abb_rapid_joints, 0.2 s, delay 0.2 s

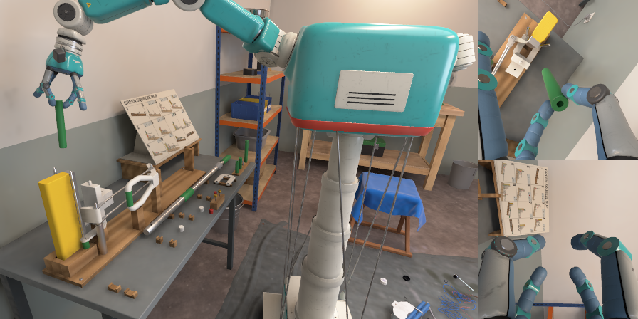R joints 78 34 -94 121 121 23 -2, 306 125 450, 3 100 -2, 71 0 70, 42, tips 0 -28 123, 28 0 123, 0 28 123, -28 0 123. L joints 62 142 -144 56 142 -54 -116, -257 815 438, -30 17 -94, -89 29 34, 15, tips 0 14 124, 87 0 116, 0 -14 124, -89 0 115. Torso joints 622. Base. Camera -920 296 584, 93 7 -37, 9 -99 4
T_ROB_R: MoveAbsJ [77.9,34.0,-94.2,121.5,121.1,23.3,-2.1], vmax, fine, tool0;
T_ROB_R: g_MoveTo 41.9;
T_ROB_R: Set_thumb [0.0,-27.7,123.4];
T_ROB_R: Set_index [27.6,0.0,123.4];
T_ROB_R: Set_middle [0.0,27.7,122.6];
T_ROB_R: Set_ring [-28.1,0.0,123.2];
T_ROB_L: MoveAbsJ [61.9,142.3,-144.1,56.4,141.9,-53.9,-115.9], vmax, fine, tool0;
T_ROB_L: g_MoveTo 15.1;
T_ROB_L: Set_thumb [0.0,14.3,123.5];
T_ROB_L: Set_index [86.7,0.0,116.1];
T_ROB_L: Set_middle [0.0,-14.2,123.5];
T_ROB_L: Set_ring [-88.9,0.0,114.7];
Set_torso [622.4];
Set_base [0.0,0.0,0.0];

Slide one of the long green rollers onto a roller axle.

T_ROB_R: MoveAbsJ [77.8,34.0,-94.2,121.4,121.0,23.2,-2.0], vmax, fine, tool0;
T_ROB_R: g_MoveTo 42.1;
T_ROB_R: Set_thumb [0.0,-27.5,122.7];
T_ROB_R: Set_index [27.4,0.0,123.4];
T_ROB_R: Set_middle [0.0,27.4,122.6];
T_ROB_R: Set_ring [-28.3,0.0,123.3];
T_ROB_L: MoveAbsJ [72.3,145.8,-147.4,46.2,136.0,-59.1,-119.5], vmax, fine, tool0;
T_ROB_L: g_MoveTo 0.6;
T_ROB_L: Set_thumb [0.0,10.4,122.0];
T_ROB_L: Set_index [87.1,0.0,115.8];
T_ROB_L: Set_middle [0.0,-7.2,120.8];
T_ROB_L: Set_ring [-90.8,0.0,113.2];
Set_base [0.0,-0.2,0.0];
